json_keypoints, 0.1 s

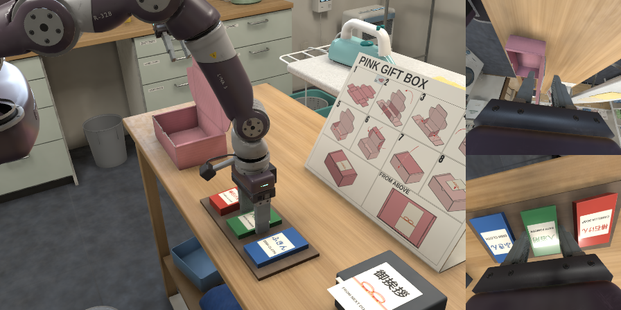R 477 -351 24, -1 1 -100, 6 100 1, 57. L 585 236 202, -3 -60 -80, 100 -7 2, 35. Base. Camera 122 -992 596, 39 78 -50, 87 -48 -7
{"right": {"points": [478.2, -352.0, 144.3, 474.9, -389.9, 24.1, 479.4, -312.7, 24.6]}, "left": {"points": [588.7, 308.2, 298.4, 612.8, 234.5, 202.8, 557.7, 238.3, 201.9]}, "base": [0.0, 0.0, 0.000]}

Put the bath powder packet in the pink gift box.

{"right": {"points": [478.1, -352.0, 179.2, 475.4, -385.0, 58.8, 479.4, -315.8, 59.7]}, "left": {"points": [589.1, 307.9, 298.2, 613.3, 234.1, 202.6, 558.1, 238.0, 201.6]}, "base": [0.1, 0.0, 0.000]}
